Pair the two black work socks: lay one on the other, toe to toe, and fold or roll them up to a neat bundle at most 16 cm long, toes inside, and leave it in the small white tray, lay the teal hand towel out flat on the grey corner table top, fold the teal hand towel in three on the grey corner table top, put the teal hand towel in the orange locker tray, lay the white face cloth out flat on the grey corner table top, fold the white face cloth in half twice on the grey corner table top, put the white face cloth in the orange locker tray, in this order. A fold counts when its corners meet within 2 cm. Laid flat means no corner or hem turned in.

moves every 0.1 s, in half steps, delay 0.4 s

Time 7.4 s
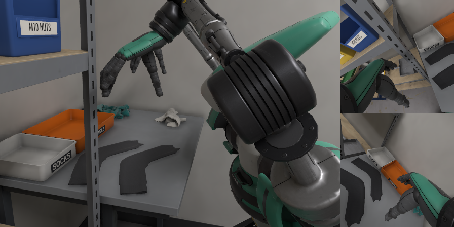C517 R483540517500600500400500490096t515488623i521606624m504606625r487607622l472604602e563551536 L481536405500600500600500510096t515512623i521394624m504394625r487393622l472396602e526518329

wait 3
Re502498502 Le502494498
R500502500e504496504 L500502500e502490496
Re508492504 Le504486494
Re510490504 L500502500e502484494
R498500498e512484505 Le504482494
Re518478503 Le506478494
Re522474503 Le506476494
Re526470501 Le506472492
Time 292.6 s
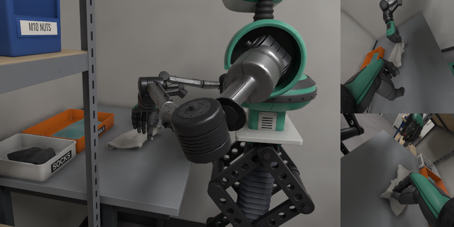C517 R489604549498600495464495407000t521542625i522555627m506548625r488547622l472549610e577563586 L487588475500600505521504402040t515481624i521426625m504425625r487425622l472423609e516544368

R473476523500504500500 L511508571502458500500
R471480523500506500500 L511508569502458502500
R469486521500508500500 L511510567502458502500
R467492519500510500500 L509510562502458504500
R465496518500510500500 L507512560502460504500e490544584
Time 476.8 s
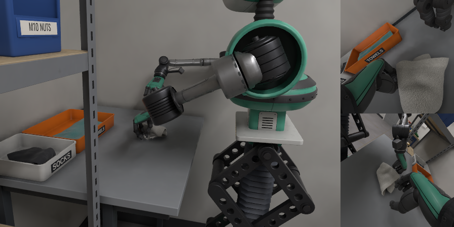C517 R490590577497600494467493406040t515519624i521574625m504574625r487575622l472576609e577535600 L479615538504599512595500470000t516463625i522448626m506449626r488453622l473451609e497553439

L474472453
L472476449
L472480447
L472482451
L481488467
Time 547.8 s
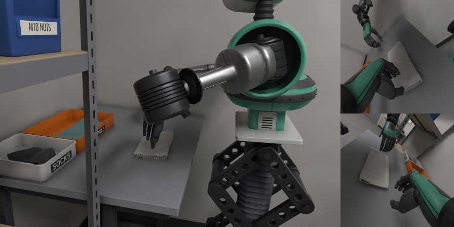C517 R487597566491598485449482416035t515522624i521571625m504572625r487572622l472574609e582538599 L493606494484599505491503400036t515479624i521428626m504427625r488427621l472425609e497535387

L518506497
L518500491
L518500491
L518500491
L518500491
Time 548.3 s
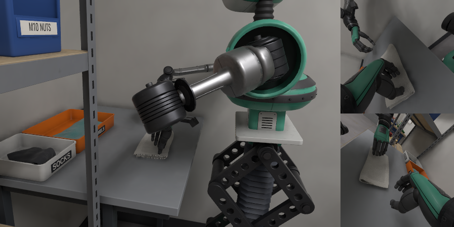C517 R487597566491598485449482416035t515522624i521571625m504572625r487572622l472574609e582538599 L500613498480598504487502401036t515479624i521428626m504427625r488427621l472425609e497542391

L518500491
L518498491
L518500491
L518498491
L514484491
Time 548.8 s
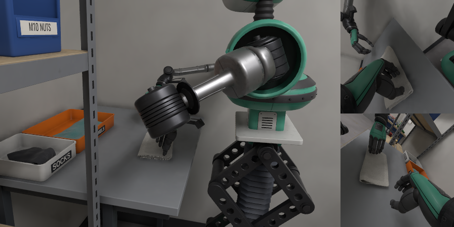C517 R487597566491598485449482416035t515522624i521571625m504572625r487572622l472574609e582538599 L505613496480598504487502401036t515479624i521428626m504427625r488427621l472425609e498543389

L504468490500498500500
L480456489502496496500
L455456482502492490500
L425462475505488482500e499444470
L405470470505484478500
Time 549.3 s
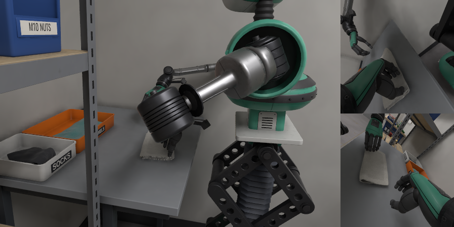C517 R487597566491598485449482416035t515522624i521571625m504572625r487572622l472574609e582538599 L509611494480598504487502401036t515479624i521428626m504427625r488427621l472425609e500542386

L393472467507482476500
L399472469507482478500
L435480479505488484500
hold
hold
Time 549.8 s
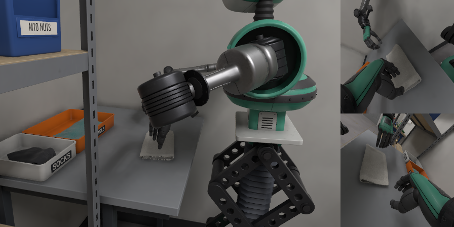C517 R488598566491598485449482416035t515522624i521571625m504572625r487572622l472574609e582538599 L496602489490599506496505400036t515479624i521428626m504427625r488427621l472425609e500533381

hold
L533514520495502512500t500505500i500494500m500495500r500494500l500494500
L564528537491506522500t500511500i500489500m500489500r500489500l500490500
L586534548489508526500t500511500i500490500m500489500r500490500l501492500
L582532548489506524500m500494500r500494500
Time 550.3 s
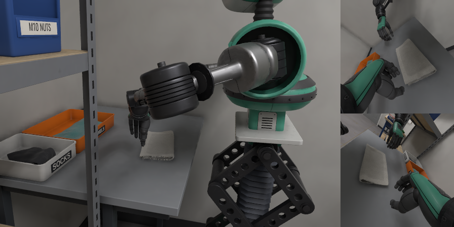C517 R487597566491598485449482416035t515522624i521571625m504572625r487572622l472574609e582538599 L482598485500600509505509400036t515479624i521428626m504427625r488427621l472425609e501529378

L566530541493504520500l500497500
L547530530495504514500
L529530519i500499500
L517528513
L516522507
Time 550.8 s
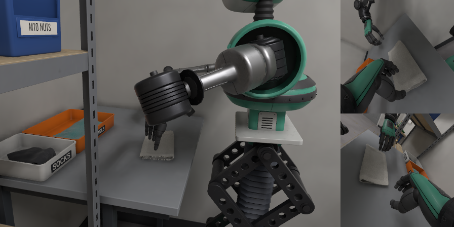C517 R487597566491598485449482416035t515522624i521571625m504572625r487572622l472574609e582538599 L496605493485599502500502400058t515490624i521417626m504416625r488416621l473416609e497535386

L520512505
L522506501
L522500499
L522500499
L522500499
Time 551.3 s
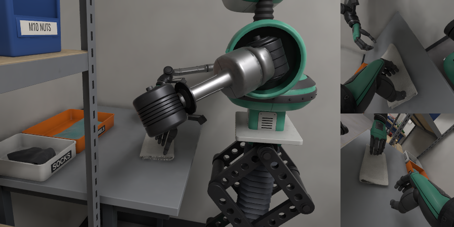C517 R487597566491598485449482416035t515522624i521571625m504572625r487572622l472574609e582538599 L504612498480598500498500400060t515491624i521416626m504416625r488415621l473413609e497543392

L522500499
L522496499
L518484499
L510472496
L489458485502498496500e497468480
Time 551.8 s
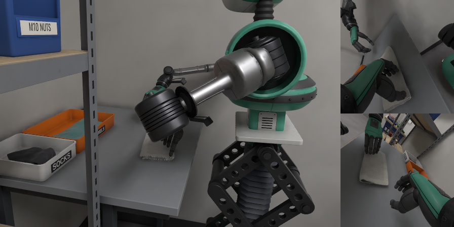C517 R487597566491598485449482416035t515522624i521571625m504572625r487572622l472574609e582538599 L509612498480598500498500400060t515491624i521416626m504416625r488415621l473413609e498546393

L461454474504494490500e500450458
L430460457507492484500
L408472444509492478500
L397474437511490476500
L403474441511490476500
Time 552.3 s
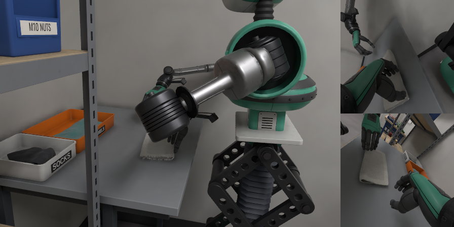C517 R487597566491598485449482416035t515522624i521571625m504572625r487572622l472574609e582538599 L512608497480598501498500400060t515491624i521416626m504416625r488415621l473413609e498545391

L438484463507492484500
L475494485
hold
hold
R510496462506512494500t500502500i500498500m500498500r500498500l500498500 L498512506510508500500t500497500i500502500m500503500r500503500l500503500
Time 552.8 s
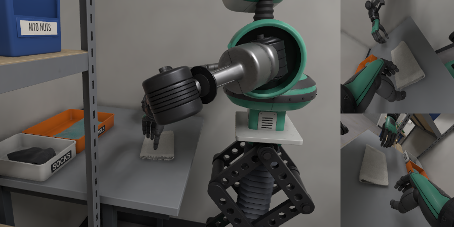C517 R487597566491598485449482416035t515522624i521571625m504572625r487572622l472574609e582538599 L491599484497600508507508401060t515491624i521416626m504416625r488415621l473413609e503530376

R518494423515526489500t500504500m500499500 L491522512520516501500t500491500i500508500m500508500r500508500l500508500
R525492399519532485500t501513498i500493499m500497500 L487530511524520499500t500488500i500511500m500512500r500512500l500512500
R523492401519532487500t500502500i500498500m500499500 L487528511524518499500t500489500i500512500m500512500r500512500l500511500
R522494415512530491500t500497501i500501500 L491526512518512501500t500490500i500513500m500512500r500512500l500511500
R521498429508526492500 L496524510510506502500t500491500i500506500m500505500r500505500l500504500
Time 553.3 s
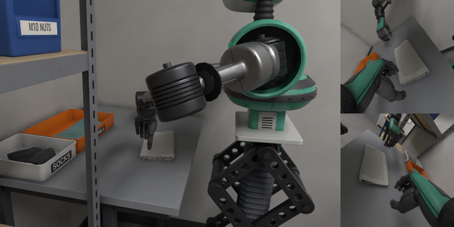C517 R488597564492599487447484417034t515522624i521571625m504571625r487572622l472573609e583538599 L488599483500599511507511401059t515490624i521416626m504417625r488416622l473414609e504529374

R521500439504524494500 L500520508t500497500i500505500m500504500r500504500l500504500
R521502441504524494500 L502520506t500499500m500501500
R521504441504524494500 L502520504t501495499i500505499m500503500
R517502445504522496500 L502518504t500498500i500501500m500501500
R512500464502514498500 L500512502i500499500
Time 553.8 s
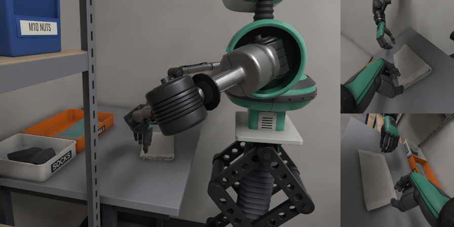C517 R495597541502600501425502434029t515525624i521569625m504569625r487570622l472572609e582538599 L485607486502596527495527404024t515473625i521434626m504434625r488433622l473431609e504536376

R505500486 Le496496504
hold
hold
hold
hold
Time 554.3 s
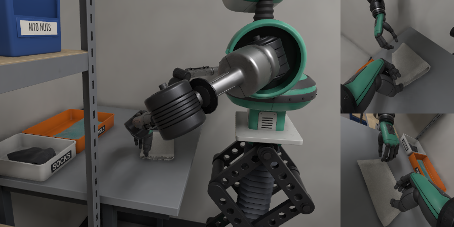C517 R499597529505600504415506448030t515525625i521569625m504569625r487570622l472572609e579544597 L485611487502596527495527404020t515471624i521436626m504436625r488435622l473433609e504538378

hold
hold
L500498502
hold
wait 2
R513506469500506498500
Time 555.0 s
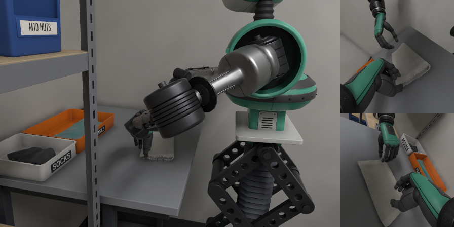C517 R499597529505600504415506447030t515525625i521569625m504569625r487570622l472572609e579544597 L485611487502596527495527404020t515471625i521436626m504436626r488435622l473433609e503537378

R525510437500510498500 L500500502
R532512417502514498500 L500500504
R532510419502514498500 L500500504
R532510419502514498500 L500500504
R530510421500514498500 L500502504
R525514431500512498500
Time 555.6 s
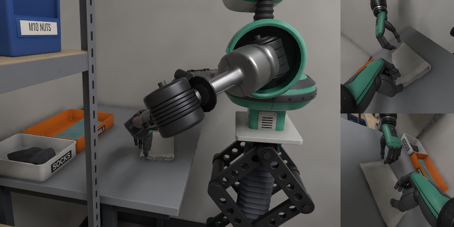C517 R502599521507600503413507451030t515525625i521569625m504569625r487570622l472572609e576550594 L485611488501596527495527404020t515471625i521436626m504436626r488435622l473433609e503537378

R519518443500508498500 L502504502
R510522456 L502506502
R504522464 L500508500
R501524470 L500508500
R501522472 L500506500
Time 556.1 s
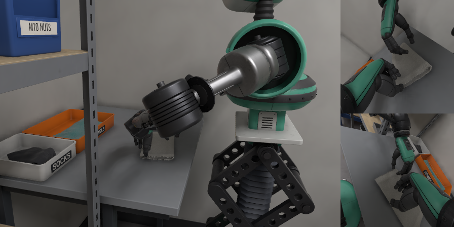C517 R509602504509600503408509461030t515525625i521569625m504569625r487570622l472572609e570563584 L485611489501596527495527404020t515471625i521436626m504436626r488435622l473433609e503538379

R503514482 L500504500
hold
R500500500
hold
hold
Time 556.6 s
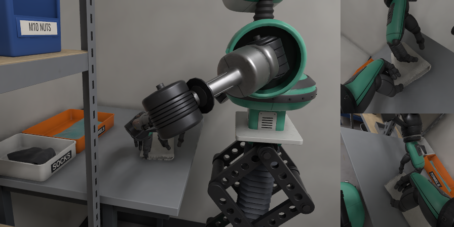C517 R510607495509600504408510463030t515525625i521569625m504569625r487570622l472572609e567570576 L485613489502596527495527404020t515471625i521436626m504436626r488435622l473433609e503539379

hold
R500506500e496496502
R500514500
R500520500 L500502500
R502518500
R502510500
R500504500
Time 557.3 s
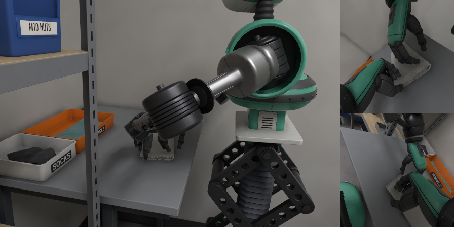C517 R510609493509600504408510463030t515525625i521569625m504569625r487570622l472572609e567570576 L485613489501596527495527404020t515471624i521436626m504436626r488435622l473433609e503539380

hold
hold
R504500500
R508500500
R510500500
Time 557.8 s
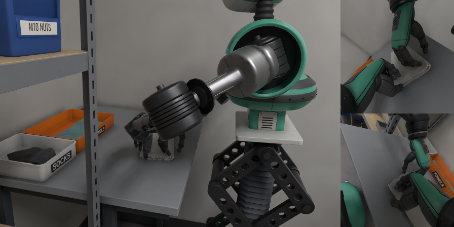C517 R510612494509600503408510463030t515525625i521569625m504569625r487570622l472572609e568570576 L485613489501596527495527404020t515471624i521436626m504436626r488435622l473433609e503539380

R508498500
R508498500
R508500500
R510500500
R510500500
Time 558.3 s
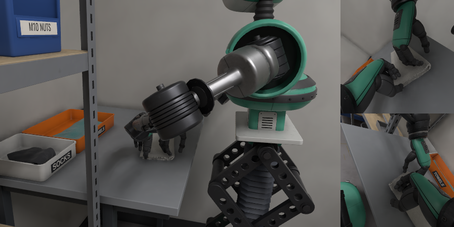C517 R512612494509600503408510463030t515525625i521569625m504569625r487570622l472572609e569570576 L485613489501596527495527404020t515471624i521436626m504436626r488435622l473433609e503539380

R510500500
R508500498
hold
R502500500
hold
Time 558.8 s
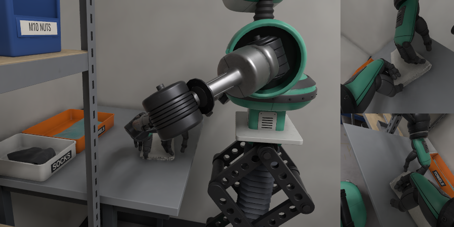C517 R514612494509600503408510463030t515525625i521569625m504569625r487570622l472572609e570570577 L485613489501596527495527404020t515471624i521436626m504436626r488435622l473433609e503539380

hold
R496490500
R490484500
R482488499
R480502501
R484512501
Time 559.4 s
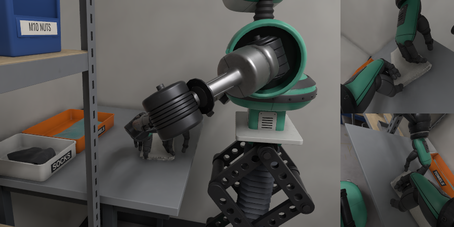C517 R515612494509600503408510463030t515525625i521569625m504569625r487570622l472572609e571570577 L485613489501596527495527404020t515471624i521436626m504436626r488435622l473433609e503539380

R494516500
R500512500
Lt499500500
hold
hold
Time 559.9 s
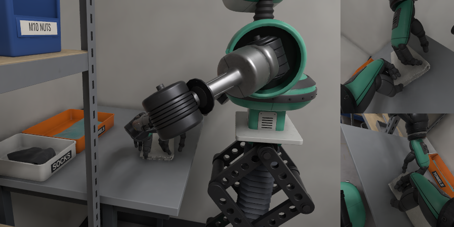C517 R511612494509599504408510463030t515525625i521569625m504569625r487570622l472572609e568570576 L485613489501596527495527404020t515471624i521436626m504436626r488435622l473433609e503539380

R504500500
R506500500
R508500500m500500501
R508502500 Lt500501500
R508502500
R508502498
R508500498
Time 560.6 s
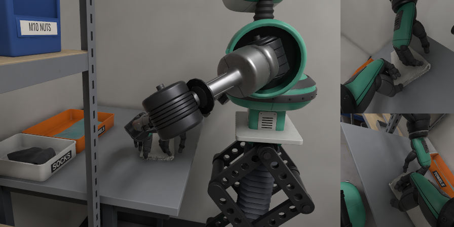C517 R511613494509600503408510463030t515525625i521569625m504569625r487570622l472572609e569571576 L485613489501596527495527404019t515470624i521436626m504436626r488435622l473433609e503539380

R508500500 Lt501501500
R506502500
R506502500
Ri500500501m500499499
hold
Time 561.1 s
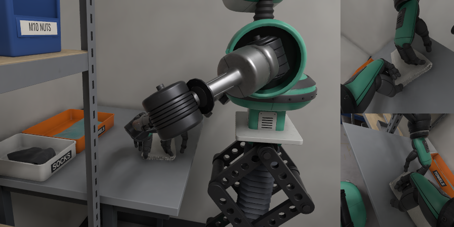C517 R513613494509600503408510463030t515524625i521569625m504570626r487570622l472572609e570571577 L485613489501596527495527404020t515471624i521436626m504436626r488435622l473433609e503539380

Lt499501500
hold
R502500500m499500500
R502494500i500500499
R500486500 Lt499500500
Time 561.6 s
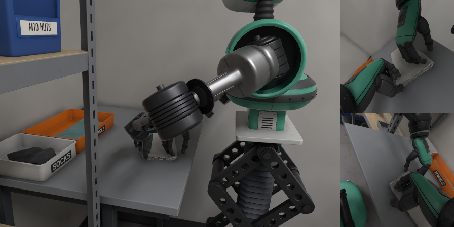C517 R514613494509600503408510463030t515524625i521569626m504569625r487570622l472572609e571571577 L485614489501596527495527404021t515472624i521436626m504436626r488435622l473433609e503539380

R498480504 Lt500499500
R498476508m501500500 L500496500
R497466526 L500488498
R492458544 L500480496
R483460563500494500500 L504472492496498500500
R472466577500488500500 L509466488490496500500
R464474588500482502500 L511460484484494499500
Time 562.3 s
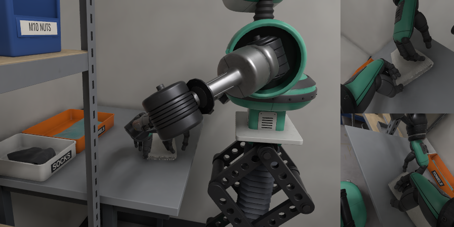C517 R514609494509600503408510463030t515524625i521569625m503569625r487570622l472572609e570570578 L485613489502596527495527404020t515471624i521436626m504436626r488435622l473433609e503539380

R460482596498478504500 L513458481480492499500e494452490
R457484600498476504500 L515456479478492499500e496456492
R460486594498476502500 L515458481480494501500e498464494
R473488561 L511472488488496501500
R489496524
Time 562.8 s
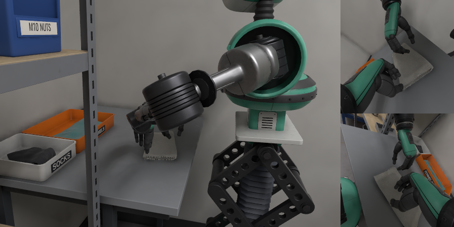C517 R509600510508600504411509456030t515524625i521569625m504569625r487570622l472572609e574557590 L486606486501598521497521402020t515471624i521436626m504436626r488435622l473433609e502533377

R498500502500500502500
hold
R502500500500500500500 L500500500
hold
hold
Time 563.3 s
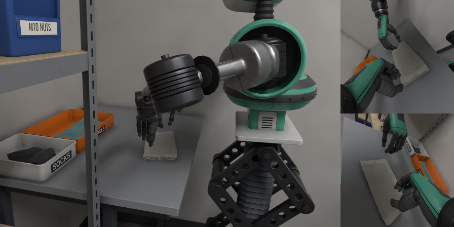C517 R502597528506600504418507443030t515524625i521569625m504569625r487570622l472572609e580542598 L489598482500600509501509400020t515471624i521436626m504436626r488435622l473433609e502525375

R498500492500484500500t500497500i500503500m500503500r500502500l500503500 L492496492498492498500t500503500i500497500m500497500r500497500l500498500
R497502484498470502500t500492500i500508500m500509500r500508500l501508500 L487492483498486498500t500508500i500492500m500491500r500492500l500492500
R497502480498462502500t500487500i500513500m500514500r500512500l500513500 L483490479498484498500t500513500i500487500m500486500r500489500l500487500
R497502482498462502500t500484500i500516500m500516500r500514500l501513500 L483490479498484498500t500511500r500490500
R497502482498460502500t500482500i500517500m500516500r500516500l500513499 L483490479498484496500
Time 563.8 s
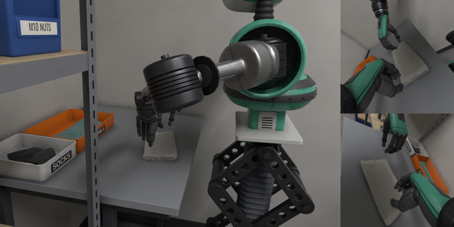C517 R502598528505600504418507443030t515524625i521569625m504569625r487570622l472572609e580542598 L489598482500600509501509400020t515471624i521436626m504436626r488435622l473433609e502525375

R497504484498460502500i500511500m500511500r500512500 L483490479498482496500m500499500
R497504484498462502500l500504499 L483492479498482498500
R497504482498462500500l500503499 L481490481498482498500
R497506482498462500500 L481490481496480498500
R497508484498462500500 L481490481496478496500
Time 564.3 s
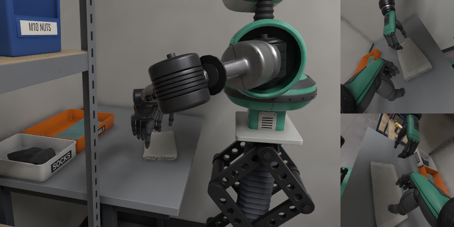C517 R501598524502600504442504419073t515503625i521592625m504591625r487591622l472592608e575545596 L485596477502600507516507402047t515484624i521422626m504421626r488422622l473420609e506524371

R499512486498462500500 L481492479496476496500
R499512486498462502500e471510487 L479492481498474496500
R499512486496462502500 L479492481498472496500
R499514488496464500500 L481492481496474496500
R498520490498474500500 L485494487496478498500
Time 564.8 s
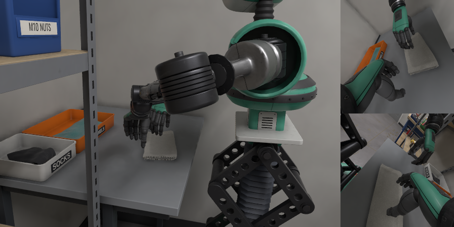C517 R500600520501600503469503405080t515499625i521594625m504594625r487594622l472595607e570549593 L480594472503600505531504405048t515485624i521422626m504422626r488422622l473419609e508523369

R498526492500484500500 L488496493498484498500
R500532496 L492498498500488500500
R500536498 L496498500500490500500
R500536500500500500500 L498500500500492500500
R502534500 L498500502500492500500
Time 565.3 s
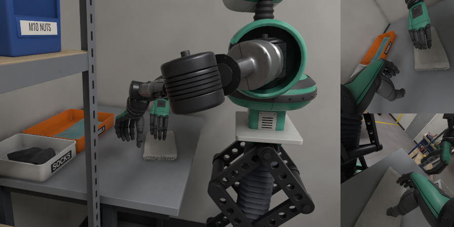C517 R499604517500600500500500400080t515499625i521594625m504594625r487594622l472595607e563552589 L476592468506600504552500414048t515485624i521422626m504422626r488422622l473419609e510523367

R500522500
R500508500
Rt500501500
hold
R496502502 L498500500
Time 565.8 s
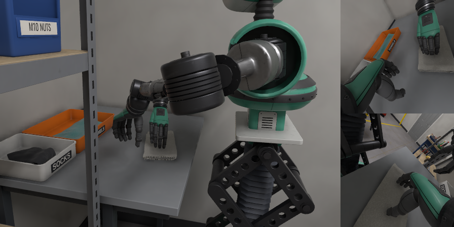C517 R499612516500600500503500400080t515499625i521594625m504594625r487594622l472595607e562556587 L474592468506600504559500419048t515485624i521422626m504422626r488422622l473419609e510523367

R471502511500506500500
R445502519500510500500
R429502525500518500500
R427502525500524500500t499501499m499500501
R429502527500530500500
R435502525502530500500
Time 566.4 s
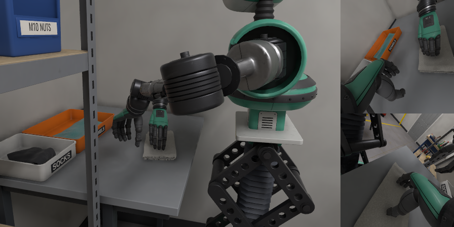C517 R496613517500600500500500400080t516499625i521594625m504595625r487594622l472595607e560556586 L474592468506600504560500420048t515485624i521422626m504422626r488422622l473419609e510523367

R457502516502520500500t499499500
Rm500499500
hold
hold
R500480502t499501500i500499500m500498500 L502498500
